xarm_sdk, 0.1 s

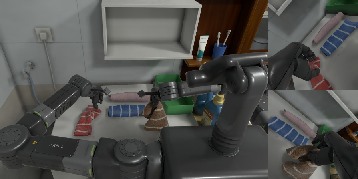R 445 88 162, 15 1 -99, 99 5 15, 15, tips 19 42 123, 21 89 128, 2 56 128, -13 69 122, -27 71 109. L 466 360 155, 8 -3 -100, -96 26 -8, 26, tips 15 -26 124, 21 -67 126, 4 -68 125, -12 -68 122, -28 -70 109. Base. Camera -301 249 786, 81 -7 -58, -6 -100 3
right.set_servo_cartesian([444.8, 88.4, 162.2, 171.5, 0.1, 92.8])
right.set_gripper_position(137)
right.move_thumb(19.1, 41.7, 122.5)
right.move_index(20.7, 88.7, 128.1)
right.move_middle(2.5, 55.7, 127.6)
right.move_ring(-12.8, 69.0, 122.0)
right.move_little(-27.3, 70.9, 109.5)
left.set_servo_cartesian([466.0, 360.4, 155.4, -175.4, -0.3, -105.2])
left.set_gripper_position(234)
left.move_thumb(15.1, -26.1, 124.0)
left.move_index(21.0, -67.3, 125.5)
left.move_middle(3.8, -67.7, 125.4)
left.move_ring(-12.2, -67.7, 121.6)
left.move_little(-27.6, -69.6, 109.4)
base.move(0.0, 0.0, 0.0)

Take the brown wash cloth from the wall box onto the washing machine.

right.set_servo_cartesian([444.5, 106.4, 140.4, 172.0, -0.3, 92.7])
right.set_gripper_position(7)
right.move_thumb(17.2, 56.8, 115.8)
right.move_middle(4.4, 43.0, 121.6)
right.move_ring(-12.8, 69.1, 122.0)
right.move_little(-27.2, 71.0, 109.5)
left.set_servo_cartesian([466.7, 363.8, 156.4, -175.8, 0.0, -106.8])
left.set_gripper_position(239)
left.move_thumb(15.1, -25.2, 124.2)
left.move_index(21.1, -67.9, 125.5)
left.move_middle(3.8, -68.5, 125.4)
left.move_ring(-12.2, -67.9, 121.7)
left.move_little(-27.3, -69.3, 109.2)
base.move(0.1, 0.0, 0.0)
